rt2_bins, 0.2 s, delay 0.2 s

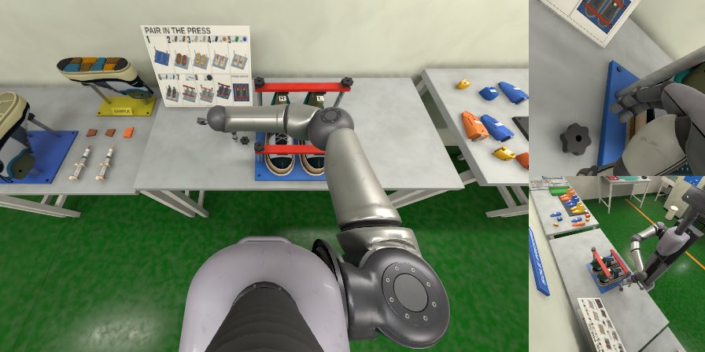R 547 92 888, 0 0 -100, 90 -44 0, 62, tips 12 2 104, 20 76 106, 5 77 105, -8 34 56. Base. Head 0 66. Camera 111 0 1447, 41 0 -91, 0 -100 0

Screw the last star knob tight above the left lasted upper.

0 128 128 128 128 128 128 58 128 128 128 128 128 128 128 128 128 128 128 128 128 128 128 128 128
